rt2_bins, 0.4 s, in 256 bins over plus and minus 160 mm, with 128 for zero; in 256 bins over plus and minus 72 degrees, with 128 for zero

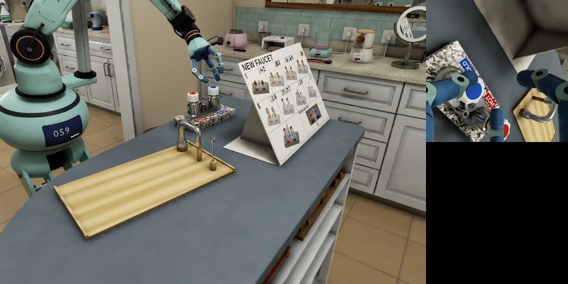R 453 387 999, 71 -14 -69, 27 -85 45, 52, tips 0 -33 147, 29 17 147, -31 17 147. Camera 1140 -494 1292, -55 70 -45, 79 62 0

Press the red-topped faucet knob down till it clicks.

0 125 109 133 128 140 134 189 128 133 128 123 125 128 132 126 128
